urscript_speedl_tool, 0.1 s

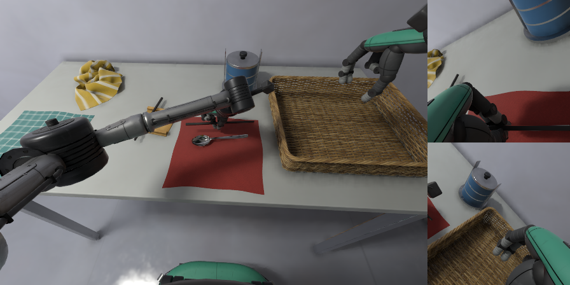R 309 249 348, 0 100 0, -21 0 98, 51, tips 15 14 124, 24 80 125, 6 80 126, -10 40 66, -22 39 60. L 12 448 423, -1 100 0, 49 1 -87, 0, tips 14 -42 124, 24 -48 125, 6 -50 125, -10 -43 56, -22 -42 51. Base. Head 3 46. Camera 490, 0 79 62, 100 1 0

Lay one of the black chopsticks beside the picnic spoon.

speedl(in_tool([0.000, 0.000, 0.000, 0.00, 0.00, 0.00]), a=5) # right
rq_move(119) # right
set_thumb([0.000, 0.000, 0.000]) # right
set_index([0.000, 0.000, 0.000]) # right
set_middle([0.000, 0.000, 0.000]) # right
set_ring([0.000, 0.000, 0.000]) # right
set_little([0.000, 0.000, 0.000]) # right
speedl(in_tool([-0.008, 0.006, 0.022, 0.00, 0.00, -0.05]), a=5) # left
rq_move(255) # left
set_thumb([0.000, 0.000, 0.000]) # left
set_index([0.000, 0.000, 0.000]) # left
set_middle([0.000, 0.000, 0.000]) # left
set_ring([0.000, 0.000, 0.000]) # left
set_little([0.000, 0.000, 0.000]) # left
set_base([0.000, 0.000, 0.00])
set_head([0.00, 0.00])
